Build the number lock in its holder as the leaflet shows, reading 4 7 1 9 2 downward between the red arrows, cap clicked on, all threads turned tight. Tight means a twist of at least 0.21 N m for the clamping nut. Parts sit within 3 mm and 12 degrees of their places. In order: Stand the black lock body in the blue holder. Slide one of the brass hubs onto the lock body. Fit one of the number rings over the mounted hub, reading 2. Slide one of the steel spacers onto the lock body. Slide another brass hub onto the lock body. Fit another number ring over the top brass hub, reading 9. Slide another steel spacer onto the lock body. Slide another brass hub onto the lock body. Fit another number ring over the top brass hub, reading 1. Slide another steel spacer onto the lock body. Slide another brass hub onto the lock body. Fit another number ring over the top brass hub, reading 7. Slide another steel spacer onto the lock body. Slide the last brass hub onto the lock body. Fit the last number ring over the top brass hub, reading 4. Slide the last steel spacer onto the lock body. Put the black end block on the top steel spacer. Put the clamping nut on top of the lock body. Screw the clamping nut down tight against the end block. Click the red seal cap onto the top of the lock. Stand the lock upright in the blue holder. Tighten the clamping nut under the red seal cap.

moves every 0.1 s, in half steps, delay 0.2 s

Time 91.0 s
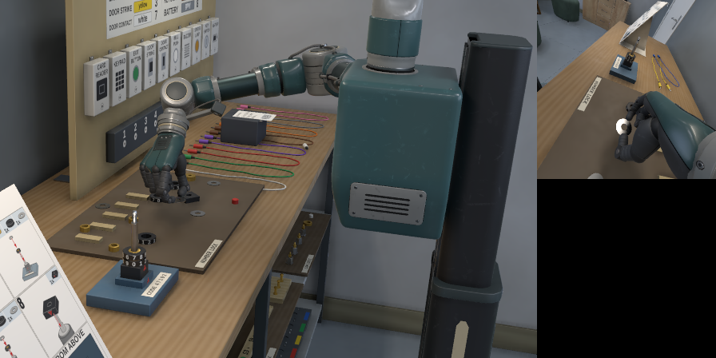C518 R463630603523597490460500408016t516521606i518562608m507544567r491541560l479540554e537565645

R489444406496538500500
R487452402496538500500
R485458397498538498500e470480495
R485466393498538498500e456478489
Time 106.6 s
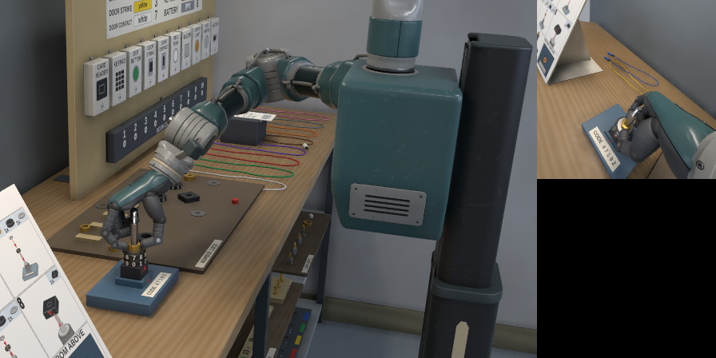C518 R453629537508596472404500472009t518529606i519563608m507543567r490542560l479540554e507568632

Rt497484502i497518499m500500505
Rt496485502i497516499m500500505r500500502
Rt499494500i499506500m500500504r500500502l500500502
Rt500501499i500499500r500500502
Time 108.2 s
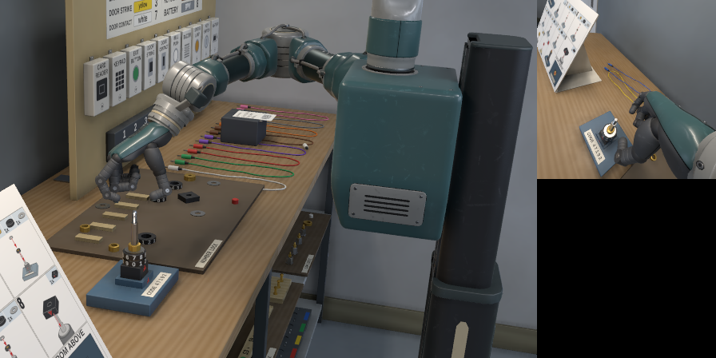C518 R452609546511596473407500464030t515516607i516579607m507543574r490540566l478539560e513556636

R497516606500490500500
R497518608502490500500
R497518608502490502500e556508516
R499522606502490502500e550506512
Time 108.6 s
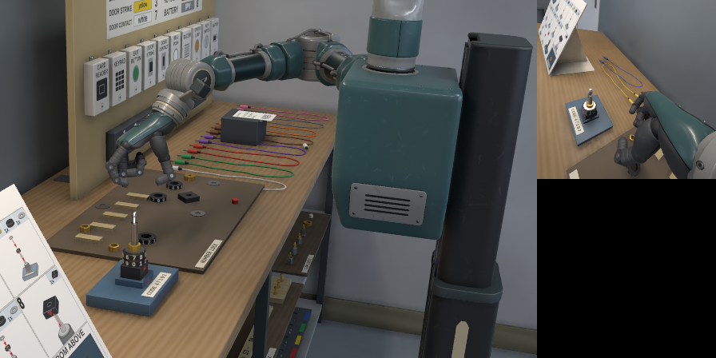C518 R452612568513595473410500457030t515516607i516579607m507543574r490540566l478539560e530559643

R497522606502490502500e536506507
R497526604502488500500
R497528602502488500500
R499532600502490500500
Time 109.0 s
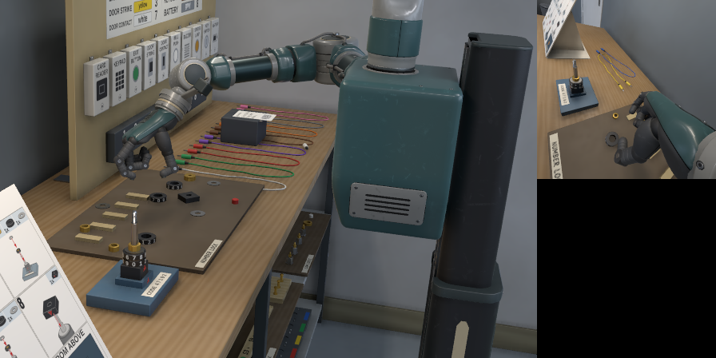C518 R452616591514596474413500450030t515516607i516579607m507543574r490540566l478539560e540560646

R499536600502490502500
R499538596502490502500
R497540594502490500500
R497544592502490500500e470510495
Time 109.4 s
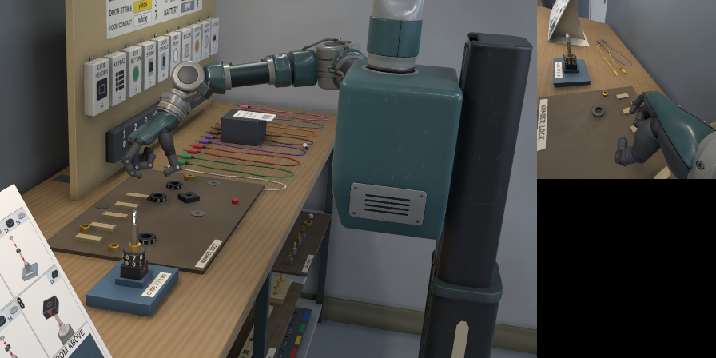C518 R452623612516595475418499443030t515516607i516579607m507543574r490540566l478539560e542563646

R497546590504490500500
R497544588504492500500
R499546584502492500500
R500540572502492500500
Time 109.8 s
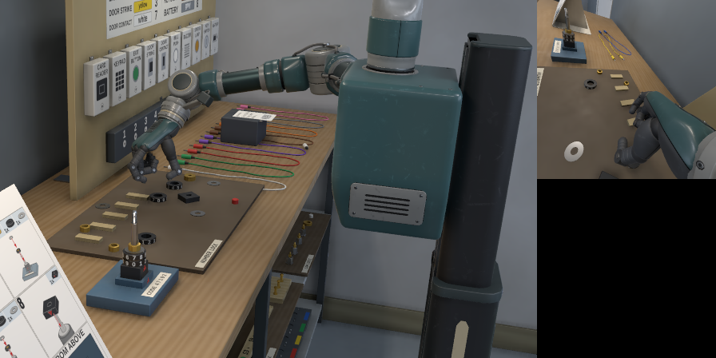C518 R451633632518596477422500437030t515516607i516579607m507543574r490540566l478539560e537565645

R500530552502494500500
R501516530502496500500
hold
hold
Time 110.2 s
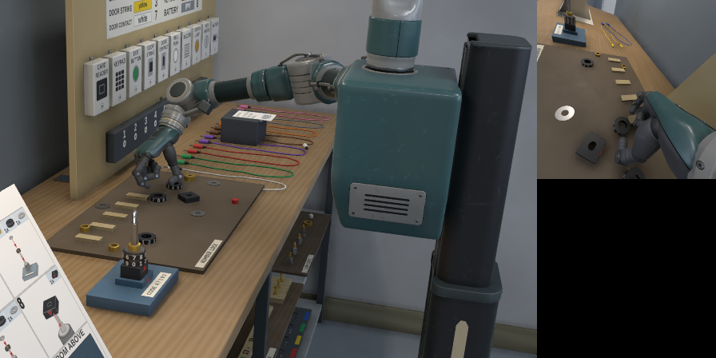C518 R451640645520595477425500434030t515516607i516579607m507543574r490540566l478539560e529570642

hold
hold
R500506488
R499512480
R499520478
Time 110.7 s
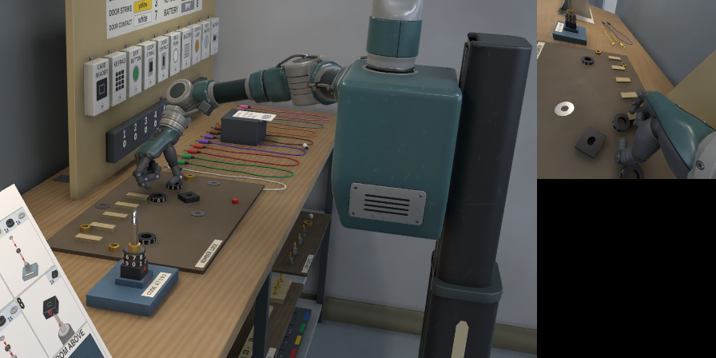C518 R451641646520596478426500433030t515516607i516579607m507543574r490540566l478539560e528571642

R497524480
R498522486
R500514494
hold
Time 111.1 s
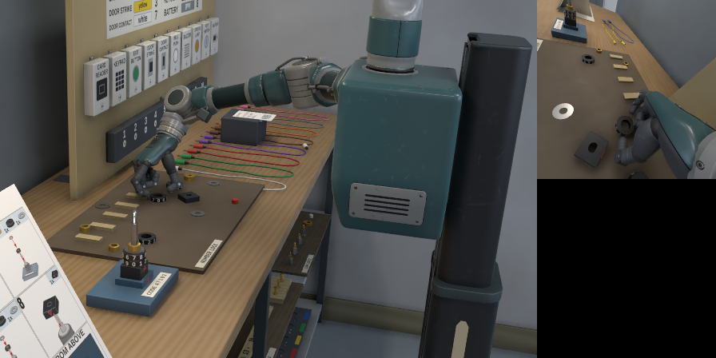C518 R451645643520595478426500433030t515516607i516579607m507543574r490540566l478539560e528573641

hold
Rt500502499i500497500
Rt501507499i501491500
Rt501512499i501488500
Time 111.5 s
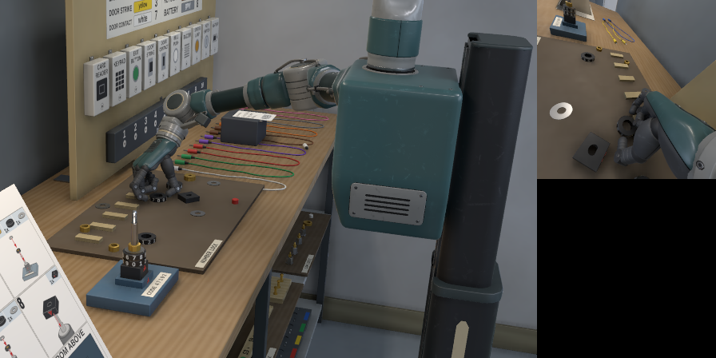C518 R450646642520596478426500433030t516516607i516579607m507543574r490540566l478539560e527574641

R502502496t501511500i500501500
Rt500504501i500500499
Rt500497500i501496499l501500499
Rt499498499i501492498m500500497r500500497l501500497
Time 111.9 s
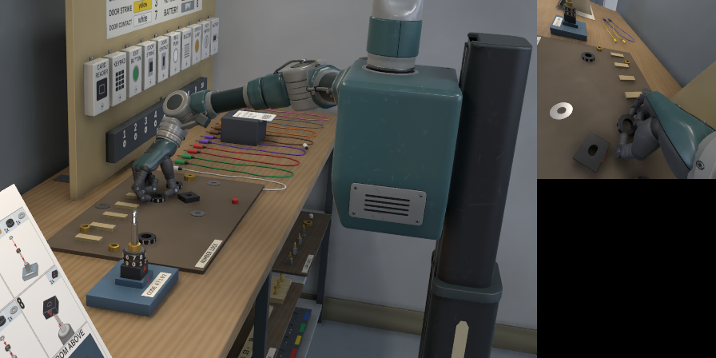C518 R450647642520596478426500433020t517523606i517572608m507543574r490540566l478539560e527574641

Rt499501499i501492498
R504498500m500500497r500500497l501500497
R504486500t500506499i501493499m500500497r500500497l501500498
R504470496m500500497l500500498
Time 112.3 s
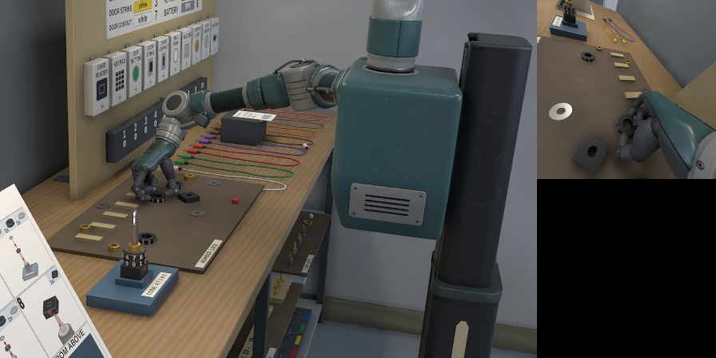C518 R450647642520596478426500433020t517521606i517570607m507543571r490540563l479539557e527574641

R503448478500504502500t500504499i500495499m500500497r500500497l500500498e524472511
R503434458500508500500t500502499i500497499m500500497l500501498e538464513
R504430432500514500500m500501498r500501498e550466516
R505436412498518500500e552472514
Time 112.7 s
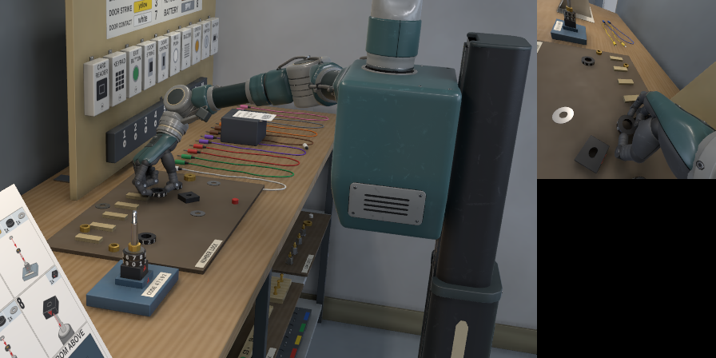C518 R450640640519596478424500435020t517522607i517570608m507543567r490540560l479539554e532569643

R507438400498520500500t500503499i501495499r500502499
R507438398498520500500i501494498m500500499l500501499
R507444398498520500500t500504499m500501498r499501498
R505448396496520500500t500505498r499501498l500501499
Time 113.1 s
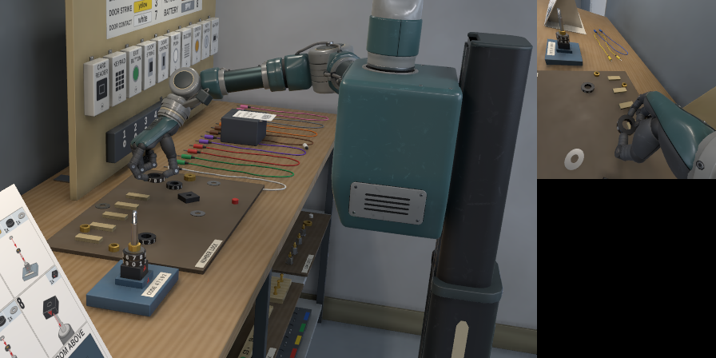C518 R451628625516596477418500443020t517522607i517571608m507544566r490541559l479540553e540564645

R505454392496520500500i501493498l500501499
R507458390498518498500m500500499
R508466388498518498500l500500499
R508470386498520498500
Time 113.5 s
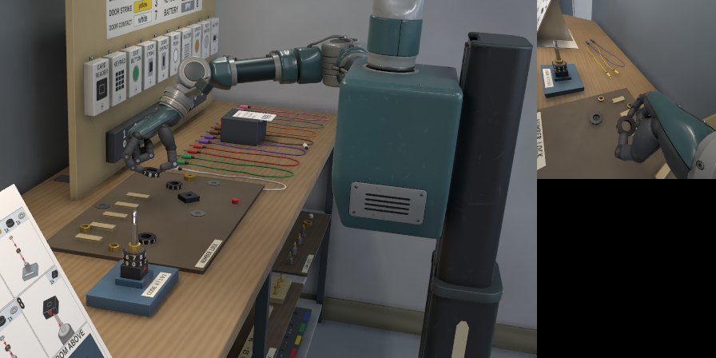C518 R451618604512596474410500456020t517522607i517570608m507545564r490543557l478542552e545561646

R508476384498520500500
R508478384498520500500
R508482384498520498500e440476486
R508482386498520498500
